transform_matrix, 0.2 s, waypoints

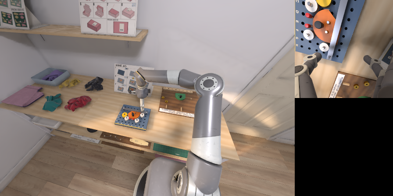R 554 335 112, 0 1 -100, 97 25 1, 118, tips 0 -74 176, 30 124 157, 0 66 178, -30 125 157. Base. Camera 18 174 758, 67 15 -72, 21 -98 0
matrix: -0.253 0.967 0.004 0.554 0.967 0.253 0.009 0.335 0.007 0.006 -1.000 0.112; gripper: 0.118; thumb: 0.000 -0.074 0.176; index: 0.030 0.124 0.157; middle: 0.000 0.066 0.178; ring: -0.030 0.125 0.157
base: 0.000 0.000 0.000

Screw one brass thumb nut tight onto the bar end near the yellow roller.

matrix: -0.360 0.933 0.006 0.573 0.933 0.360 0.004 0.308 0.002 0.007 -1.000 0.112; gripper: 0.099; thumb: 0.000 -0.067 0.176; index: 0.030 0.125 0.157; middle: 0.000 0.053 0.179; ring: -0.030 0.124 0.157
